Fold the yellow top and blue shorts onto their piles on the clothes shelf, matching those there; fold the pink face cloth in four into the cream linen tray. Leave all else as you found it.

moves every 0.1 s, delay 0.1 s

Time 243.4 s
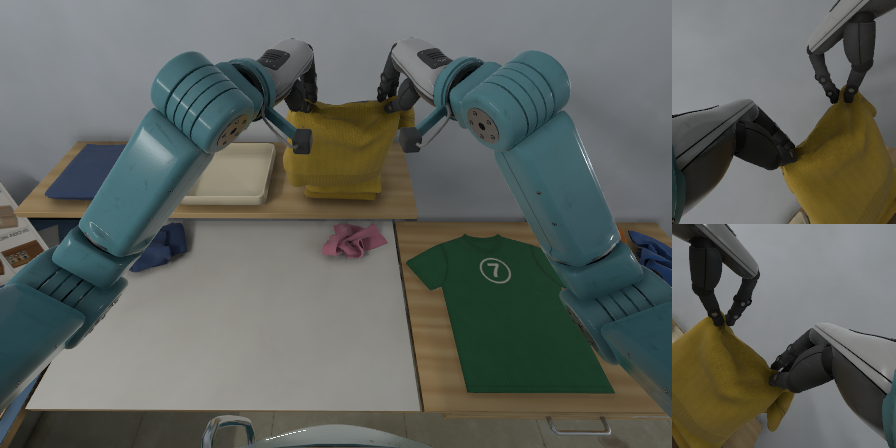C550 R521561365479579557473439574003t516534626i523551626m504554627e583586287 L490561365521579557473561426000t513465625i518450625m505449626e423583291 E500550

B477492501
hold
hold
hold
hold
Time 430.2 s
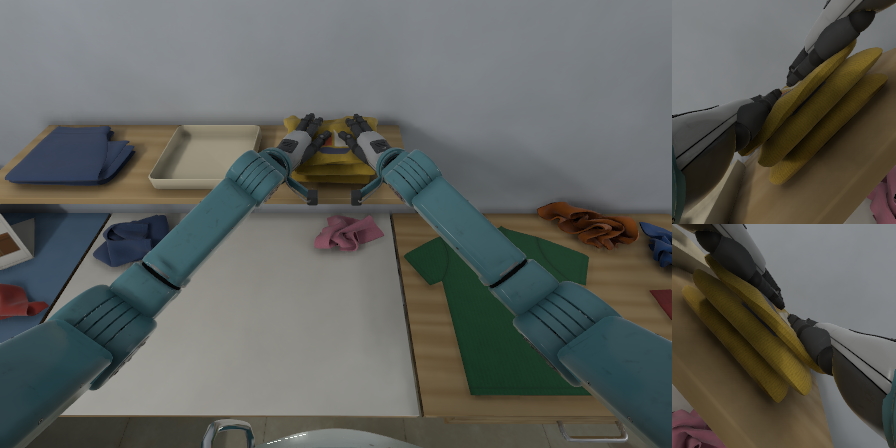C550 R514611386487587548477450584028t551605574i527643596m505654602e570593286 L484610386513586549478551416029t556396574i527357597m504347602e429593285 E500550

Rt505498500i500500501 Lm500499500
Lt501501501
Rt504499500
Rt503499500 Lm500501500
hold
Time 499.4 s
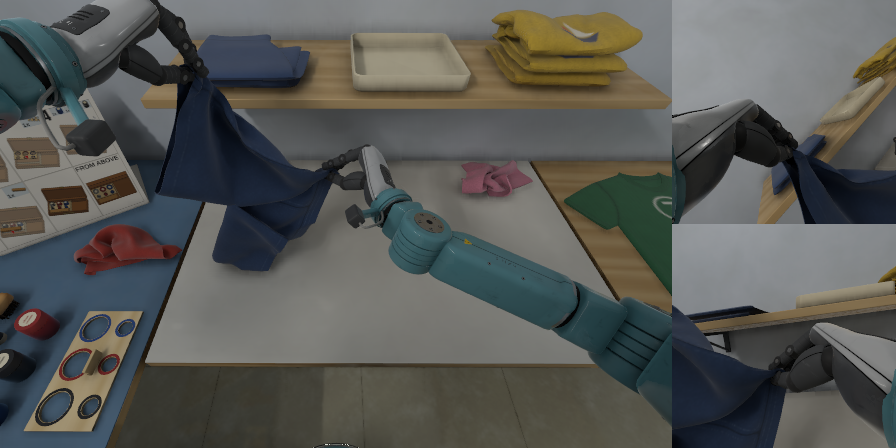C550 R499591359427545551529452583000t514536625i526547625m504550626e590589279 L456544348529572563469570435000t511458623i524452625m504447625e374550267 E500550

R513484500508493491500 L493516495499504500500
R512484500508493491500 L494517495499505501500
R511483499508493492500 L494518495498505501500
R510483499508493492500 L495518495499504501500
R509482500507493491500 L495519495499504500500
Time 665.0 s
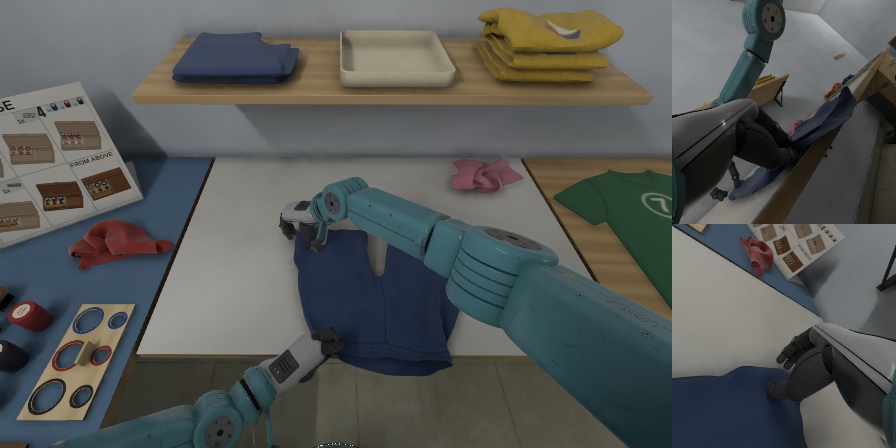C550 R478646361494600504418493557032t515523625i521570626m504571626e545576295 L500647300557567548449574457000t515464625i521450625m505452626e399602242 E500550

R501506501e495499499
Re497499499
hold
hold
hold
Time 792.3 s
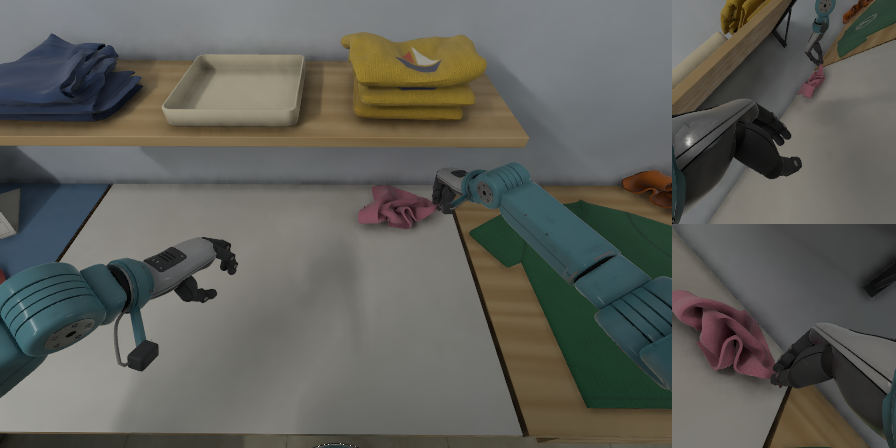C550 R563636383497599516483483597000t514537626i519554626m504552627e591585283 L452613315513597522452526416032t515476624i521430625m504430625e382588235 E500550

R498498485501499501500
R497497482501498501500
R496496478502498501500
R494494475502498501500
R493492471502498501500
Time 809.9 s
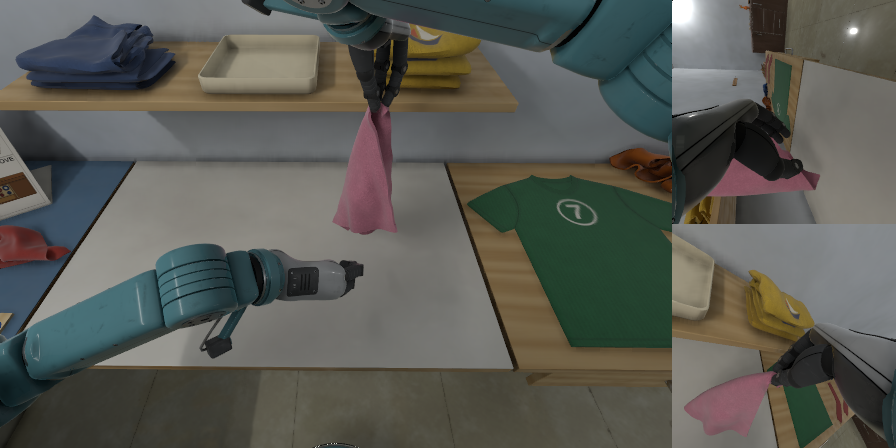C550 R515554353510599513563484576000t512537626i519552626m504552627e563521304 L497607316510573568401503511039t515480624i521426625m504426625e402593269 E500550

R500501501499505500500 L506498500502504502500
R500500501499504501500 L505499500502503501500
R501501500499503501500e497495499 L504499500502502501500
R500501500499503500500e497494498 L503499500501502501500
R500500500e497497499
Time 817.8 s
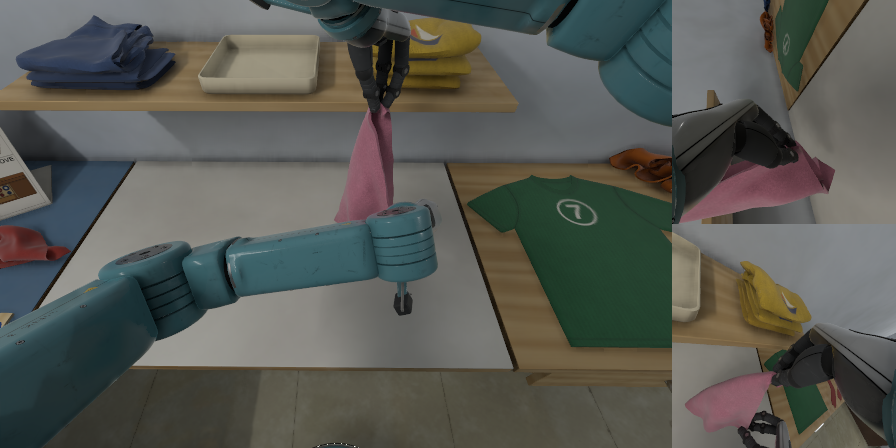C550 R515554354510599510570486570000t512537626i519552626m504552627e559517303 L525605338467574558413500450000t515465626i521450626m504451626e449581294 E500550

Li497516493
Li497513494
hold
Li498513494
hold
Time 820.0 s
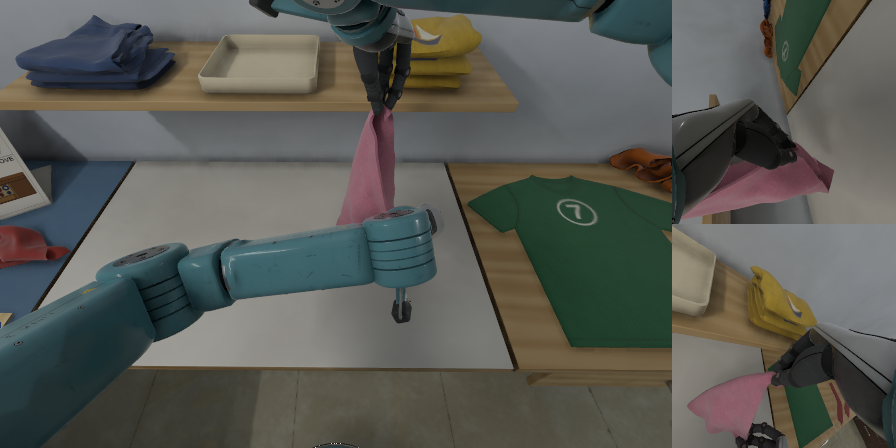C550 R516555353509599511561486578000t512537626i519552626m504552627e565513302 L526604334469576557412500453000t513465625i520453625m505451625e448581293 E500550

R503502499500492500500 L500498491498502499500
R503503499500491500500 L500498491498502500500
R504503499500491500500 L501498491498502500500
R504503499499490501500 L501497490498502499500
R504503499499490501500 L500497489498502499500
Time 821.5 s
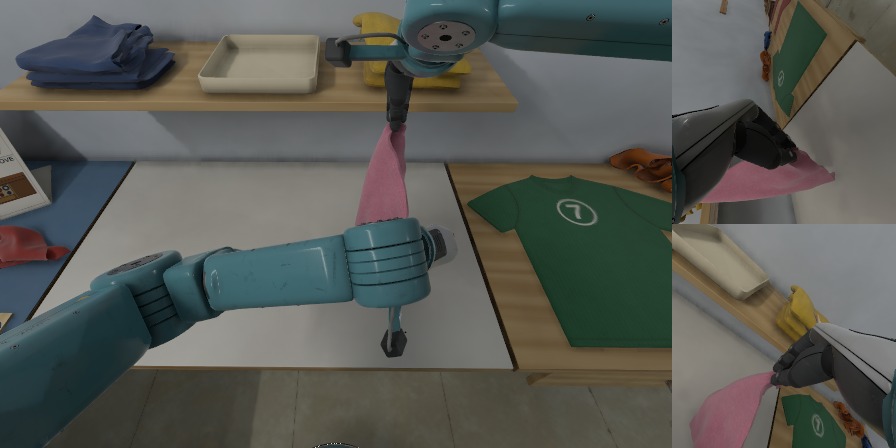C550 R521560351501599514512486598000t513537626i519553626m504552627e589518298 L527600319480584551407500464000t513464625i520453625m505451625e446584292 E500550

R504505498500489500500 L502496491497503499500
R504506499499488500500 L501495491497503499500
R504505499499488500500 L500494491496503499500
R503505499500489500500 L501494491496503499500
R503506499500489500500 L501495492496503500500
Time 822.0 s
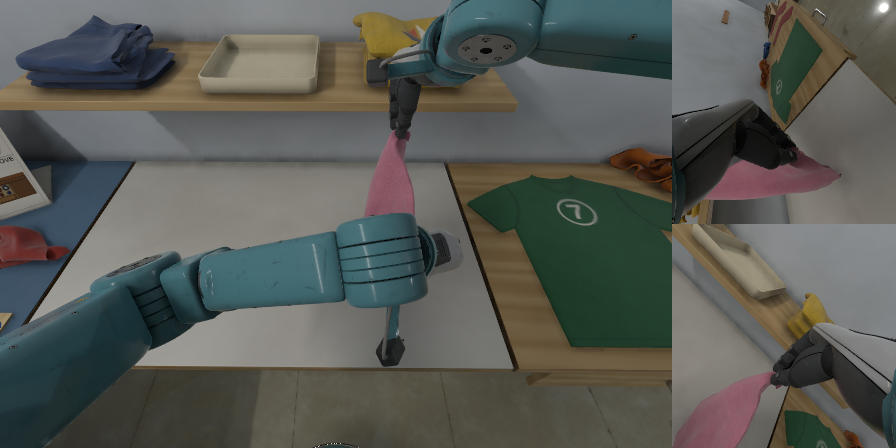C550 R523563351498599513488487598000t514537626i519553626m504551627e596522295 L527598313485587546405500469000t513464625i520453625m505451625e446584292 E500550

R504506499499489500500 L501494492496503500500
R504506499499489500500 L501494493496503499500
R502504500500493500500 L501496495
hold
R500500500
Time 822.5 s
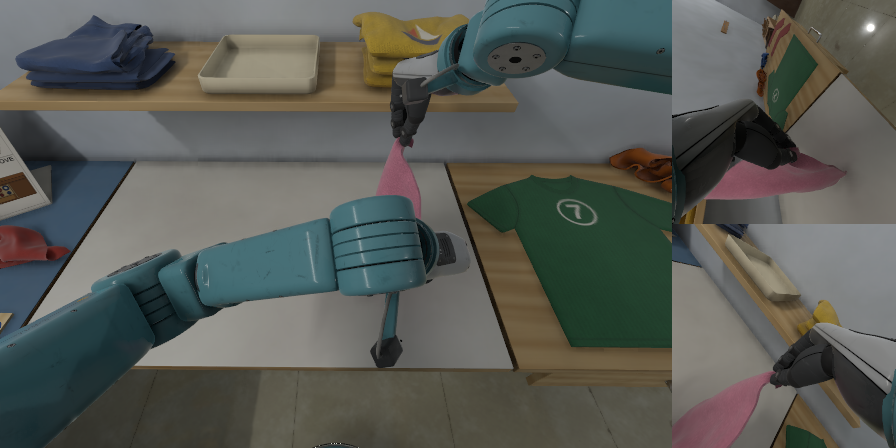C550 R525566350496599512471487595000t514537626i519553626m504551627e602525293 L528595309488590542403499474000t513464625i520453625m505451625e447583292 E500550

hold
hold
hold
hold
R501503500500495500500 L500497497498502500500
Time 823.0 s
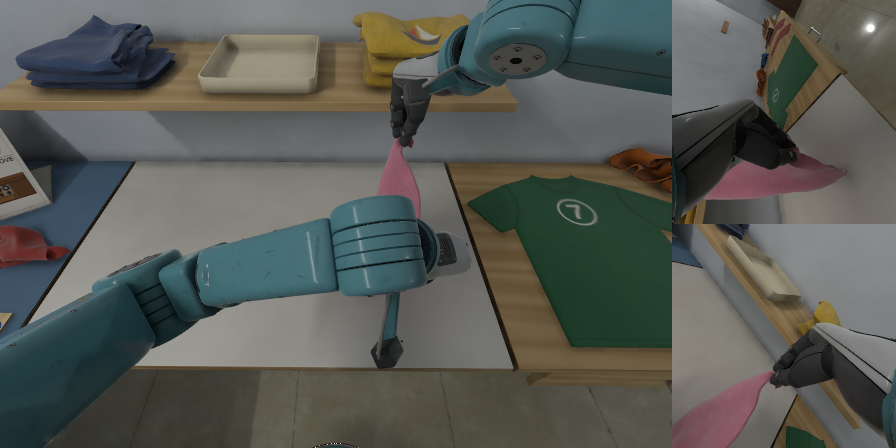C550 R525566350496599512471487595000t514537626i519553626m504551627e602525293 L528595309488590542404499474000t513464625i520453625m505451625e447583292 E500550

R503505499500491500500 L500495494497503499500
R504506499499489500500 L501493493496503499500
R503506499499488500500 L501494492496503499500
R503507499500488500500 L501493493496503499500e500494504
R503507499500488500500 L501493493496503499500e498491506
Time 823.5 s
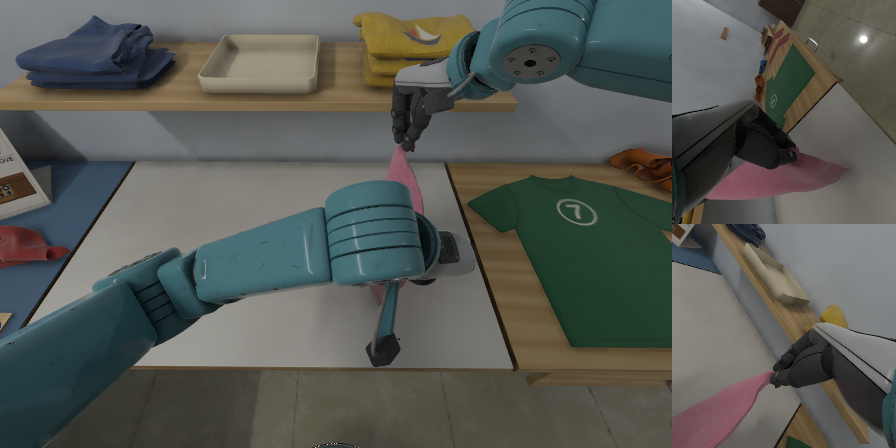C550 R526569350495599511457488589000t515537626i519553626m504551627e605528291 L528593306491592537402499478000t513464625i520453625m505451625e448583292 E500550

R503507499499488500500 L501493493496503499500e498491506
R503507499499489500500 L501494493495503499500e498492505
R504507499500489500500 L501495494495503499500
R504506499500488500500 L501494494496503499500
R503506498499488500500 L502494494496503499500e500496503
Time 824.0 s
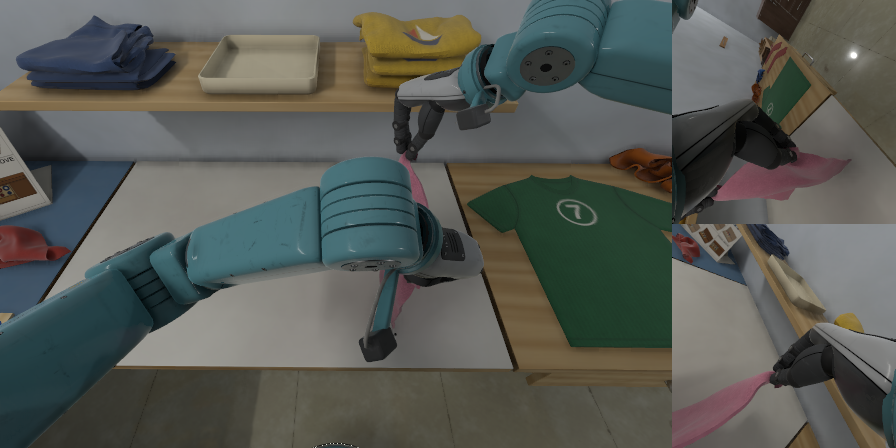C550 R528573349493599509439489579000t515537626i519553626m504551626e609531289 L529590302494595530401499483000t513464625i520453625m505451625e447579295 E500550

R503507498499489500500 L501495494496503499500e499493505
R503507499500489499500 L501496495496503500500e498492505
R503506499500489500500 L501495495496503500500e498492505
R502506498500489500500 L502495495495503499500e500494503
R503507498500489500500 L502496495495503499500
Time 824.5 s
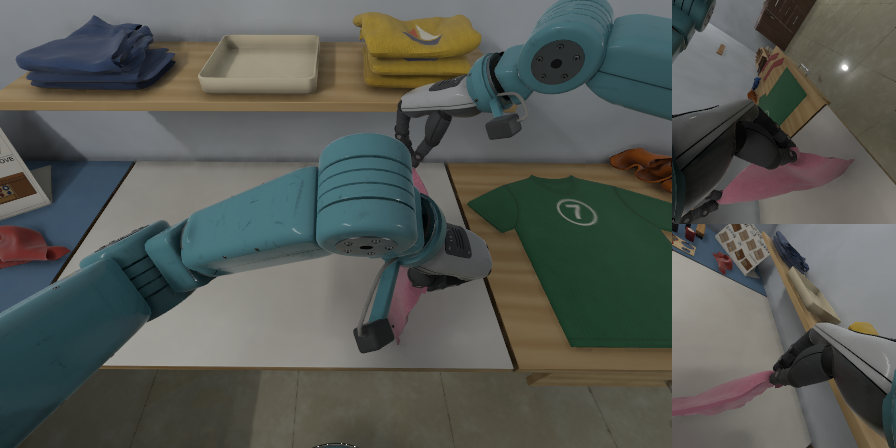C550 R529576348492599507424489564000t515537626i519553626m504551626e610534288 L530587299497597524401499489000t513464625i520453625m505451625e446576297 E500550

R503506499500489499500 L502496496496503500500
R503506499499489499500 L501496496497503500500
R502505498499490500500 L501497496497503500500
R501505498500491500500e499502501 L501497497496502500500
R502505499500492500500 L502497497496502500500
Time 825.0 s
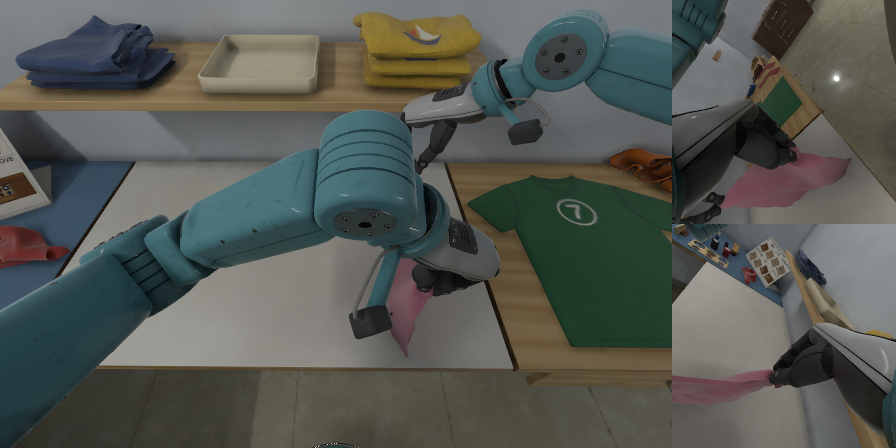C550 R530579347491600504413490548000t516537626i519554626m504550626e610537288 L531585296498599517400499494000t513464625i520453625m505452625e447575297 E500550

R502504499500492500500 L502497497497502499500
R502505499500493500500 L501498497498502499500
R501504499500494500500 L501498498498502500500
R501504499500494499500 L501498498498502500500
R502503499500494499500 L501498498498501500500e498493503
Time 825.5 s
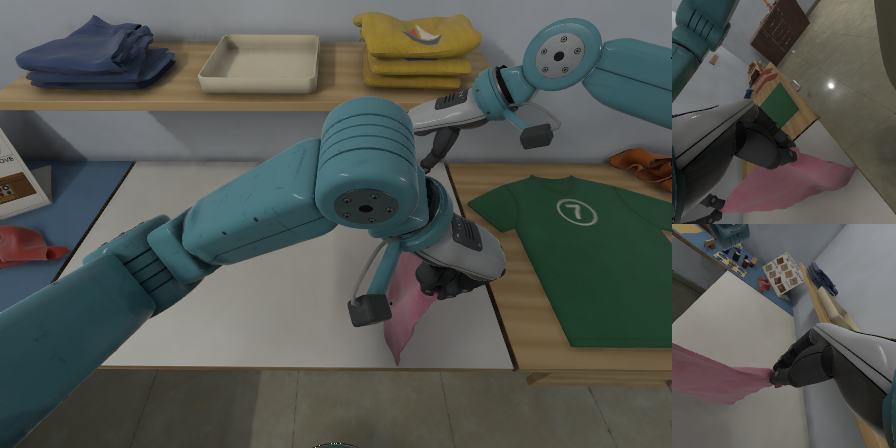C550 R531581347491600504407490536000t516537626i519554626m504550626e609539288 L531584295500599512400500498000t513464625i520453625m505452625e448575297 E500550

R502503499500495500500 L501499499498501500500e496491505
R501502499500496500500 L500499499498501500500e496492505
R501503499500497500500 Le499496502
R500501500500497500500 L500499499499501500500
R500501500
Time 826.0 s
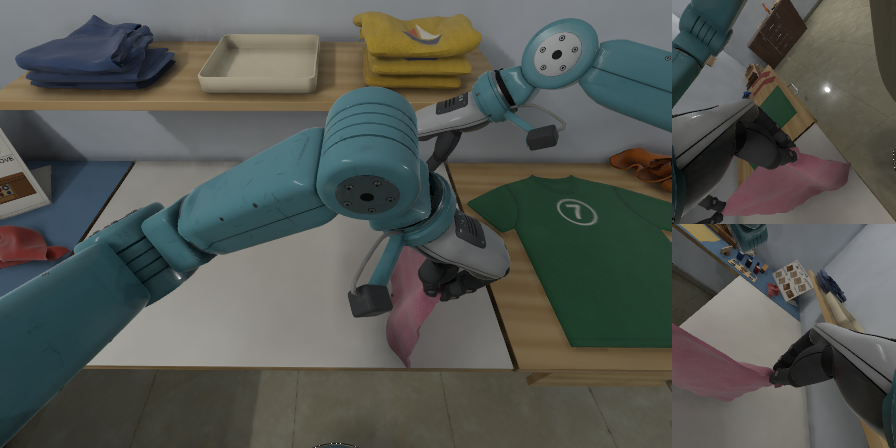C550 R532583346491600503404491528000t516537626i519554626m504550626e609540289 L532583294500600509400500500000t513464625i520453625m505452625e447571299 E500550

L501500500
hold
hold
hold
hold
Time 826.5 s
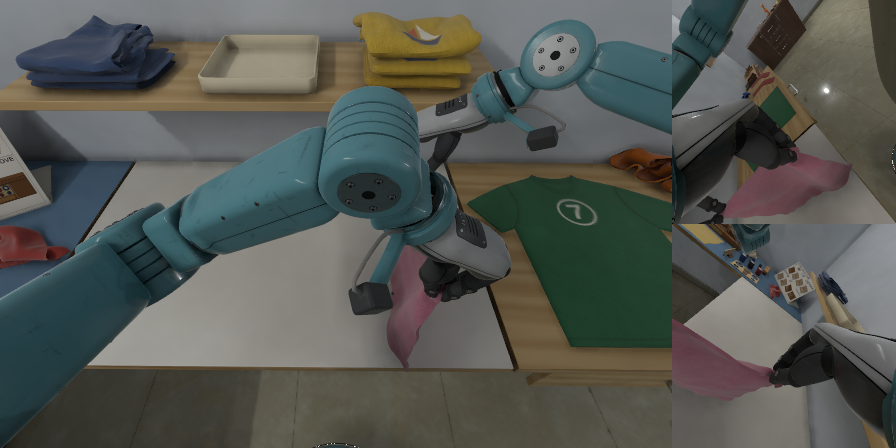C550 R532583346491600503404491526000t516537626i519554626m504550626e608541289 L532583294500600508400500500000t513464625i520453625m505452625e447572299 E500550

hold
hold
hold
hold
hold
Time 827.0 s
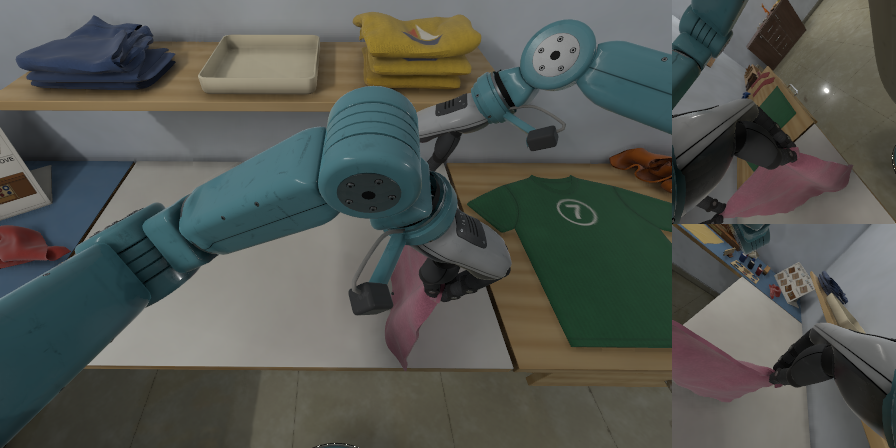C550 R532583346491600503404491526000t516537626i519554626m504550626e608541289 L532583294500600508400500500000t513464625i520453625m505452625e447572299 E500550

hold
hold
hold
hold
hold
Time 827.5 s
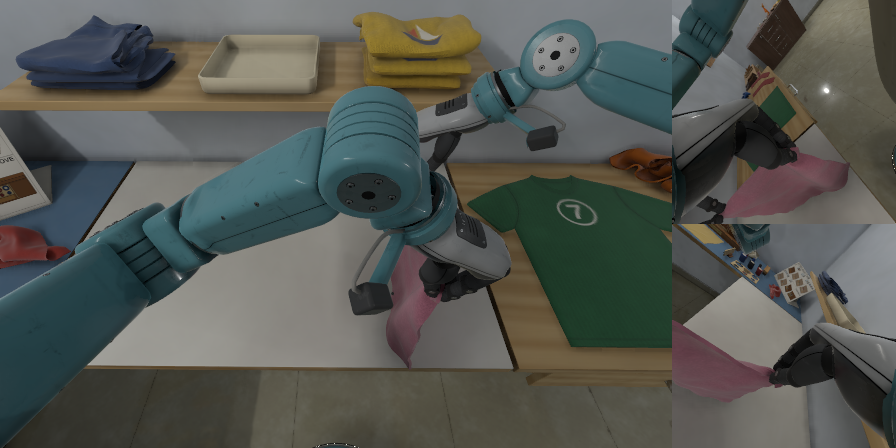C550 R532583346491600503404491526000t516537626i519554626m504550626e608541289 L532583294500600508400500500000t513464625i520453625m505452625e447572299 E500550

hold
hold
hold
hold
hold
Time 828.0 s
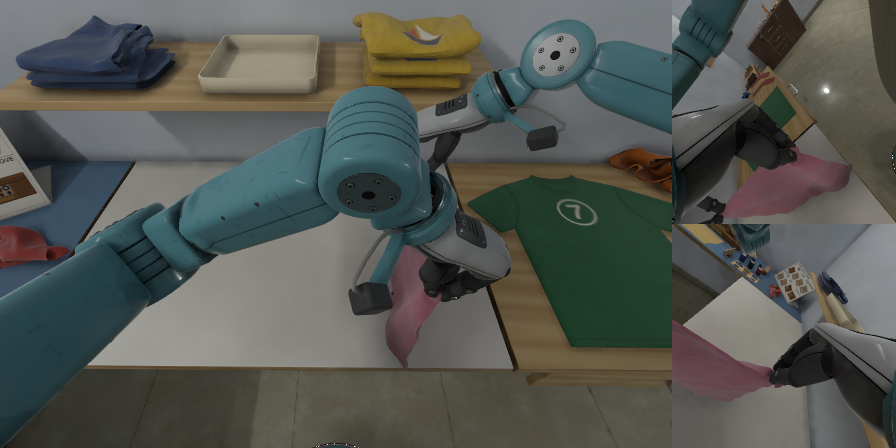C550 R532583346491600503404491526000t516537626i519554626m504550626e608541289 L532583294500600508400500500000t513464625i520453625m505452625e447572299 E500550

hold
hold
hold
hold
hold
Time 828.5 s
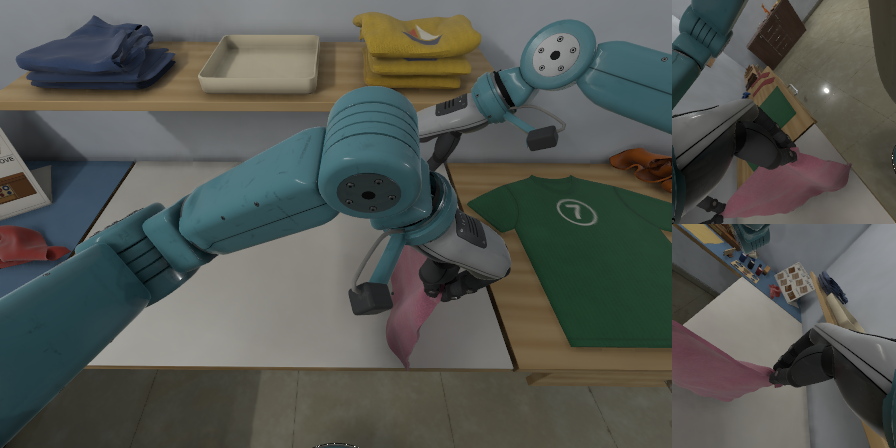C550 R532583346491600503404491526000t516537626i519554626m504550626e608541289 L532583294500600508400500500000t513464625i520453625m505452625e447572299 E500550

hold
hold
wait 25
R504500499 L503500498
R507500498500501500500 L506500497499500500500
R510500497500502500500 L509501496e506496501
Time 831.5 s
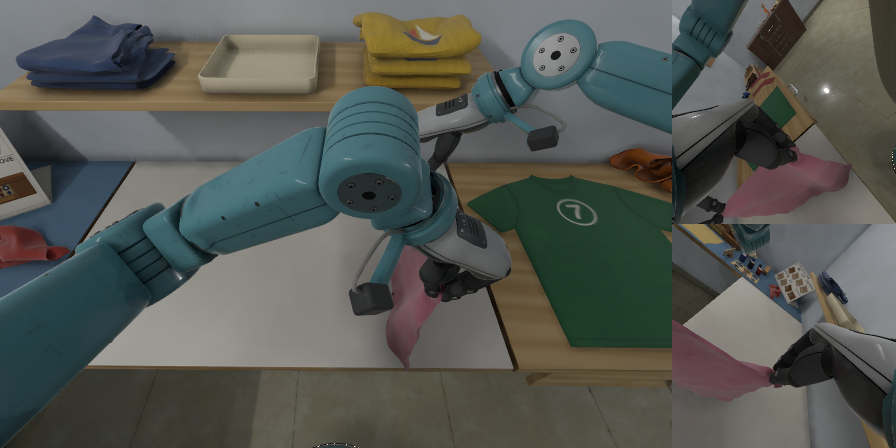C550 R533583346491600503404491526000t516537626i519554626m504550626e609541289 L533583294500600508400500500000t513464625i520453625m505452625e448572299 E500550

R511501497499502499500 L511501495499500500500e505493503
R510502497499502499500 L510502495e505492503
R509502497500502500500 L509503496499500500500e502493503
R506504498500502500500 L506504497e500495502
R503506499 L502506498499500499500e496496502
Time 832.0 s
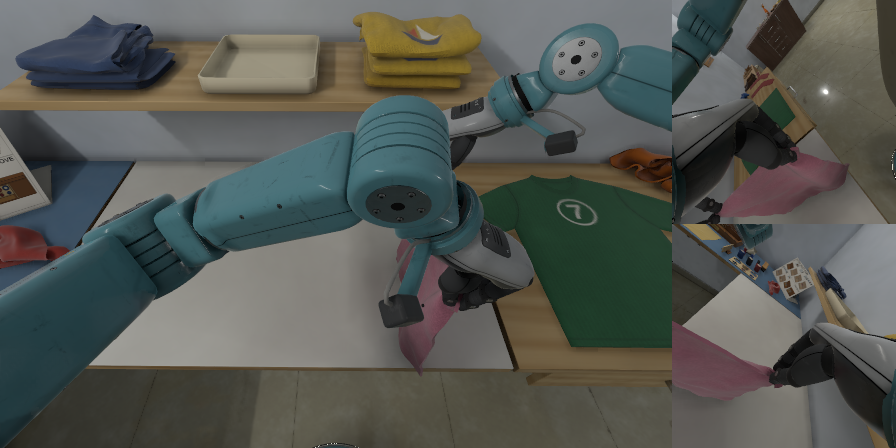C550 R538584344492600503405491530000t516537626i519554626m504550626e613541286 L537584291500600507400500500000t513464625i520453625m505452625e450568300 E500550

R498510500500501500500 L497511500e490498502
R494515500 L493515501499500500500e487502501
R490519500 L491518500
R489520500 L489520499
R488519500 L488519499
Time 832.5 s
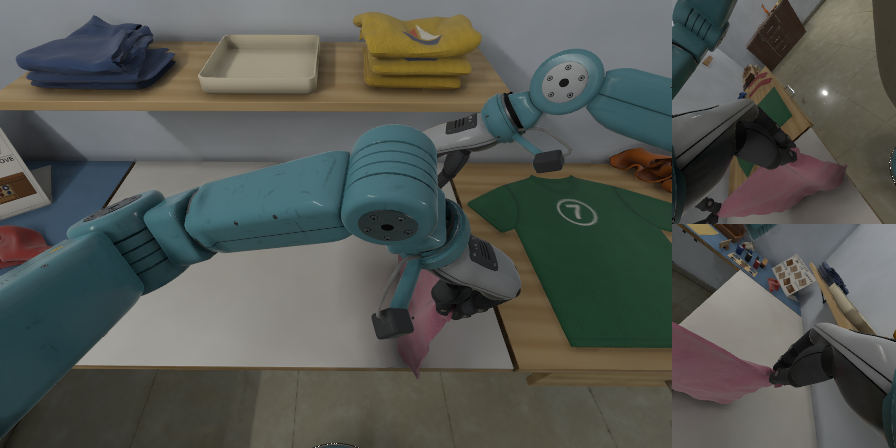C550 R536590344492600503405491531000t516537626i519554626m504550626e612543286 L536590291500600505400500500000t513464625i520453625m505452625e446569300 E500550

R487517500 L487517500
R486515500 L486516500
R486515500 L486514501
R485514500e491502507 L485513500
R484513500 L483513500
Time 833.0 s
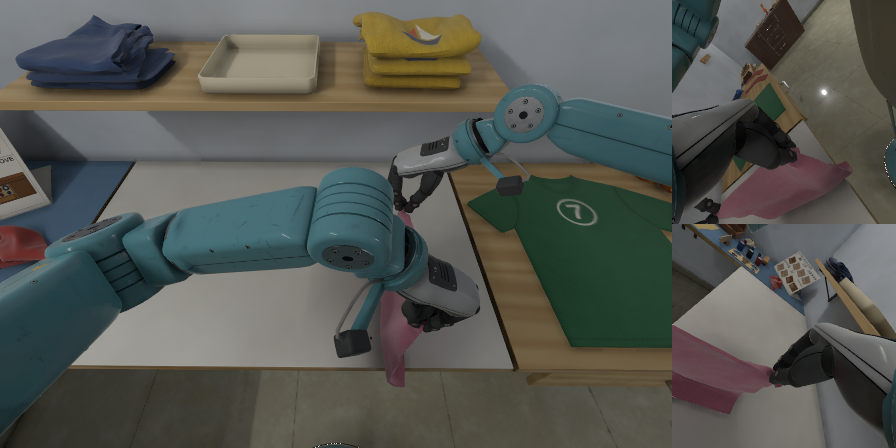C550 R529599344492600503405491531000t516537626i519554626m504550626e608547289 L529599291500600505400500500000t513464625i520453625m505452625e437574298 E500550

R483512500 L482513500
R482512500 L483512500e482512491
R482512500 L483512500e483512490
R482512500 L482512500
R482511500 L482511500
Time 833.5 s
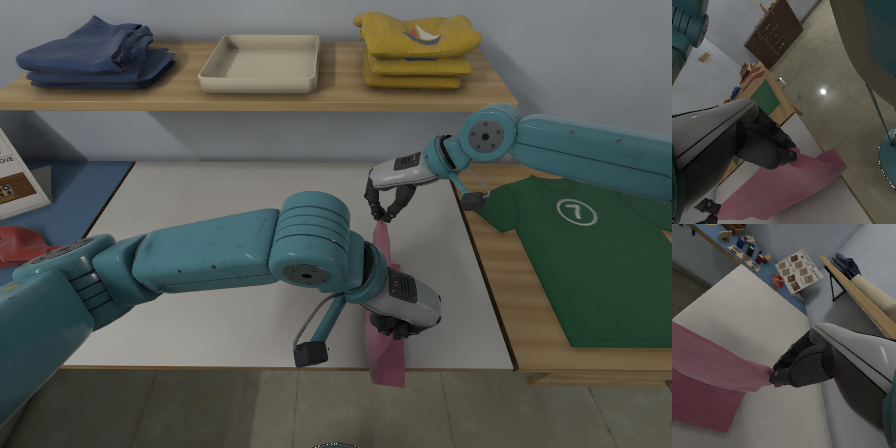C550 R520606344492600503405492531000t516537626i519554626m504550626e602549293 L520605291500600505400500500000t513464625i520453624m505452625e428580294 E500550

R483511500 L482511500
R483511500 L483512500
R482511500 L483512500
R483511500 L482511500
R483511500 L482510500
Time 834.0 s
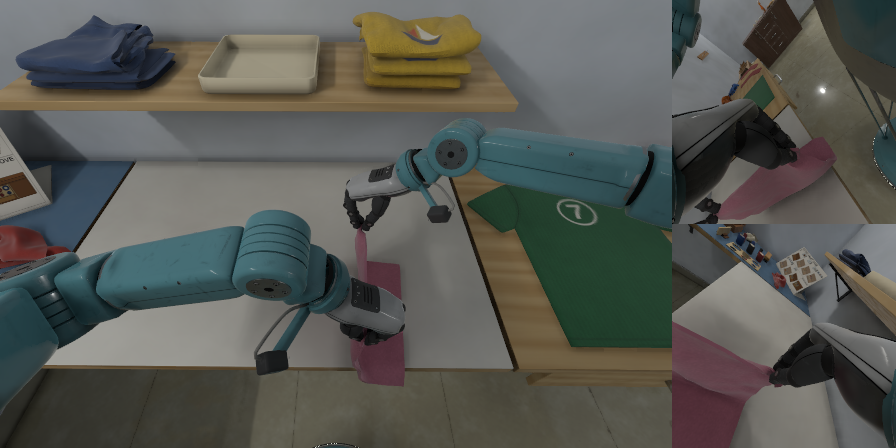C550 R512611344492600503405491531000t516537626i519554626m504550626e595553297 L512611291500600505400500500000t513464625i520453624m505452625e417582289 E500550

R482511500 L482510500
R482511500 L483511500
R482510499e484502506 L482511500
R482509500 L482510500
R483508501 L482509500
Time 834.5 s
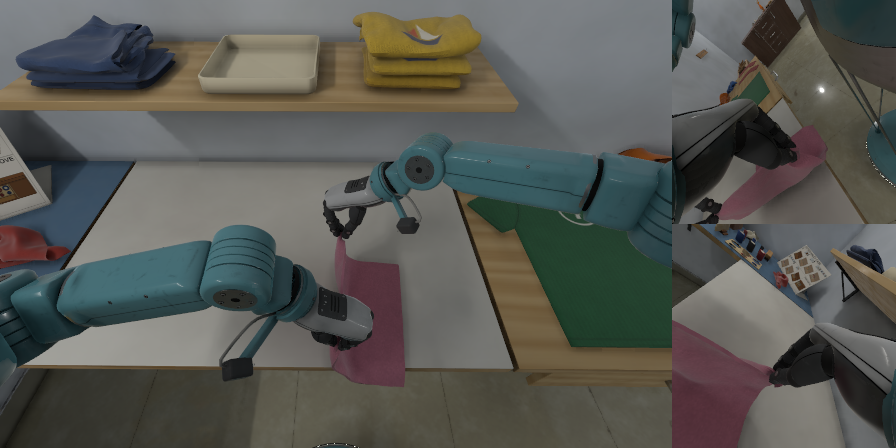C550 R502617344492600502405492531000t516537626i519554626m504550626e587556300 L501617291500600505400500500000t513464625i520453624m505452625e407582284 E500550

R484510500 L484509500
R485508500 L485508500
R486507499 L486507500
R487506500 L487506500
R488506500 L489505500
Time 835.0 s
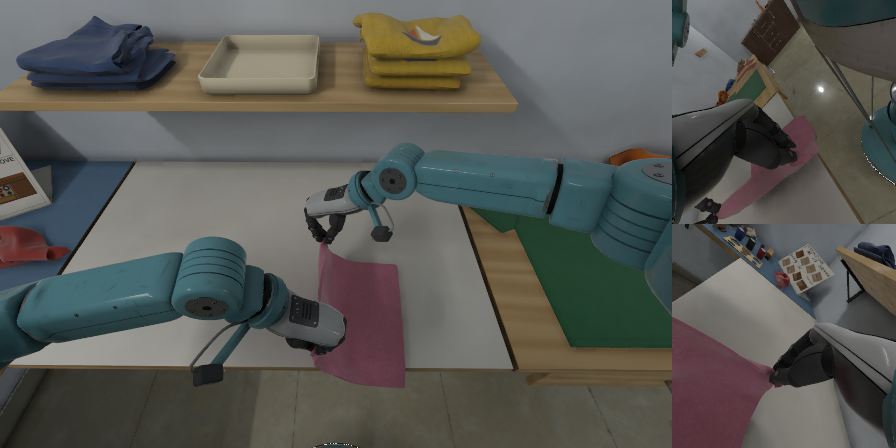C550 R493622344492600503405491531000t516537626i519554626m504550626e580558302 L493622291500600505400500500000t513464625i520453624m505452625e399582278 E500550

R490504500 L490505500
R492504500 L491504500
R493503500 L493503500
R495503500 L495502500
R497501500
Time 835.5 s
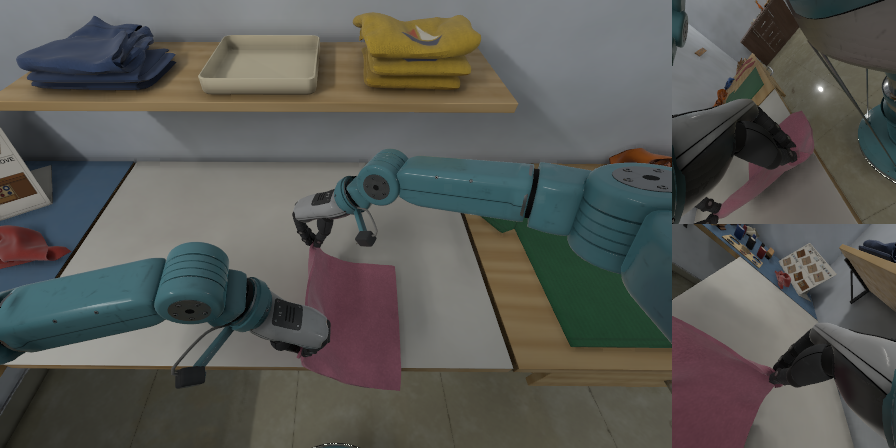C550 R488624344492600503405491531000t516537626i519554626m504550626e575560302 L488624291500600505400500500000t513464625i520453624m505452625e394580275 E500550

L499501500
hold
hold
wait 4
R503500500 L502500500
R505500500 L505500500
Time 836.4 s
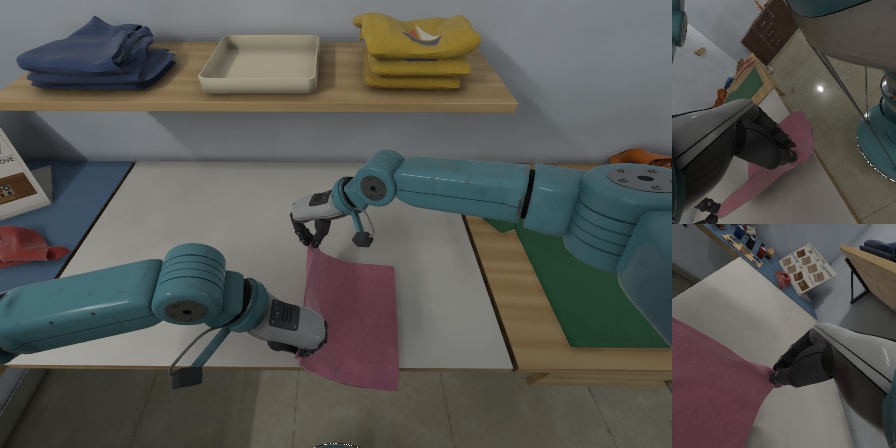C550 R487624344492600503405491531000t516537626i519554626m504550626e574560302 L487625291500600505400500500000t513464625i520453624m505452625e393580275 E500550

R508500500500499501500 L507500500500500501500
R510500499 L508499499
R512501499500499501500 L510499499500500501500
R513500499501499502500 L512500499
R515500499501499502500e515500496 L514500499500500501500
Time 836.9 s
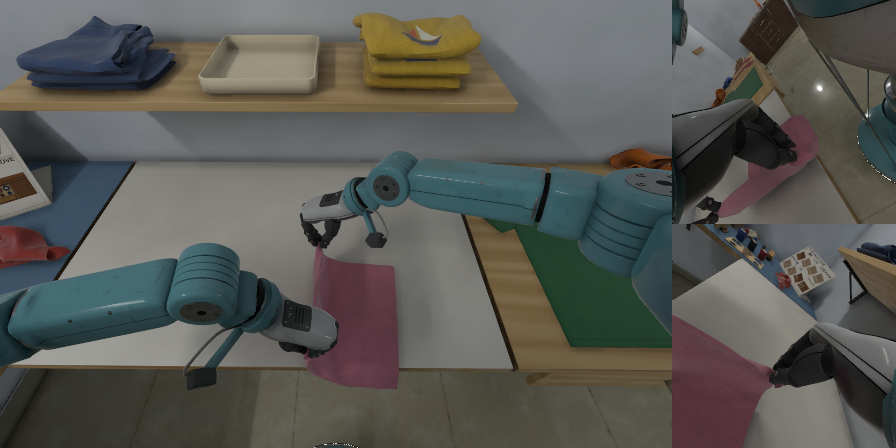C550 R492625344491600503405490530000t516537626i519554626m504550626e578561301 L491624291499600505400499500000t513464625i520453624m505452625e397582277 E500550

R517500499500499502500e516499496 L515500498500500502500
R517500499500498502500 L516500498
R518501499501498502500 L517501498500500502500
R518502499501498502500 L517502498500499502500
R518504498500499503500 L517503498501499502500
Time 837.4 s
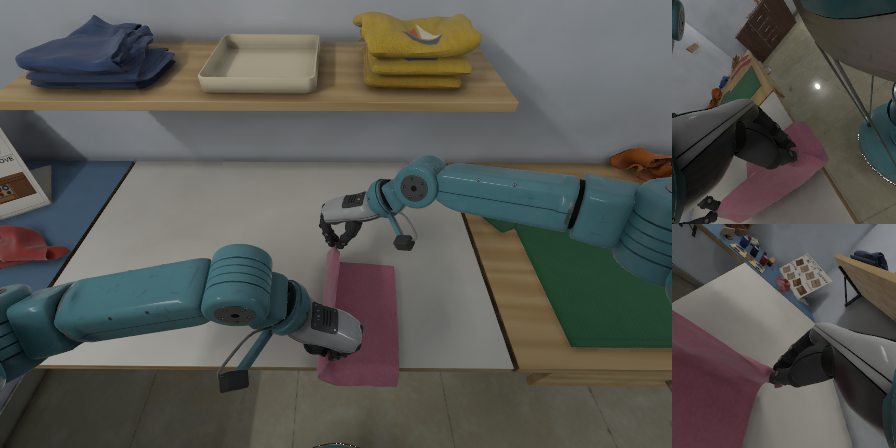C550 R501624343486599504405486527000t516537626i519554626m504550626e587561298 L500624290496600505400495500000t513464625i520453624m505452625e406585281 E500550

R518507498500499503500 L516506498500499502500
R517508498501499502500 L516508499500499502500
R517509498501499502500 L516509499500499502500
R516510498500499502500 L516509499500499503500
R516510499500498503500 L515510498500499503500
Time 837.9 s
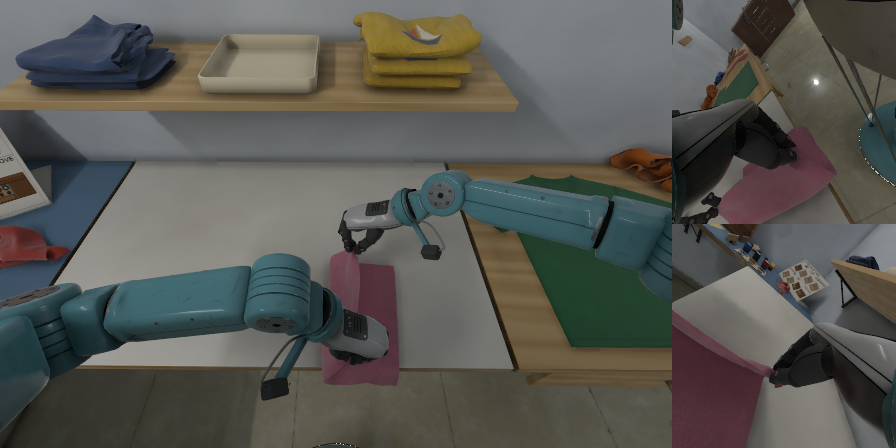C550 R510628343482598505405481525000t516537626i519554626m504550626e594565293 L508628289491599505400491498000t513464625i520453624m505452625e416588284 E500550

R515510499 L514510498500499502500
R515511498501499503500 L513511498500499502500
R514512498501499503500 L513512499500499503500
R514514499501499503500 L513513498500499503500
R513514499501498503500 L512513498500499503500
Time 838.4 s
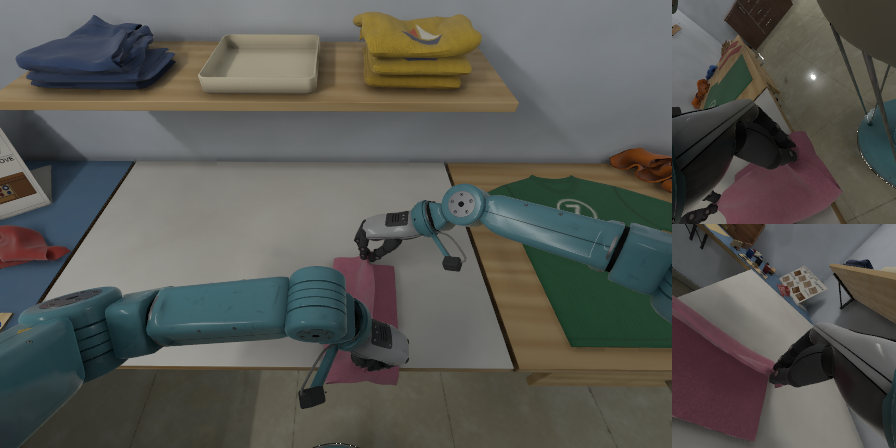C550 R518634342477597505406476522000t517537626i519554626m504550626e599571288 L515634288486599505401486496000t513464625i520453624m505452625e425591285 E500550

R512514499 L511513499
R511513499500499502500 L510513499500500502500
R510512499500498503500 L509513499500499503500
R509512498501498503500 L507512499
R507510499501498502500 L506510499500499502500
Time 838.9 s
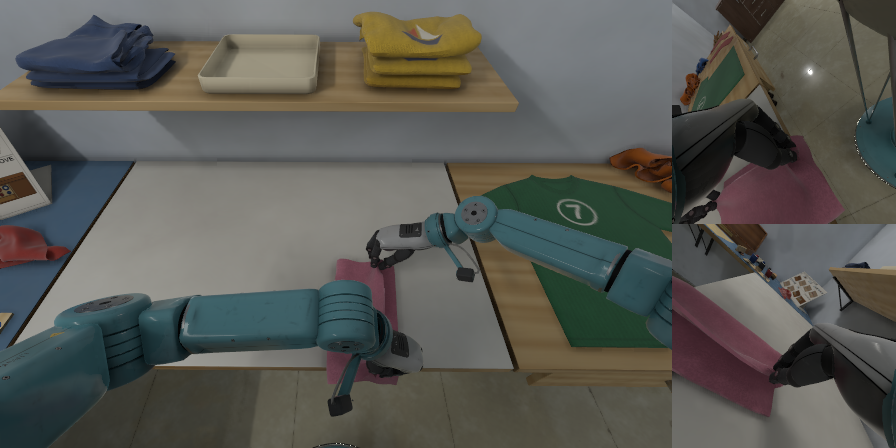C550 R523641341472596505406471519000t517538626i519554626m504550626e600577283 L520641287481598504402481495000t513464625i520453624m505452625e433593284 E500550

R505508499 L505508499
R504507499500499501500 L504507499
R503505500e498501500 L503506499500499501500
R502503500e499499501
hold
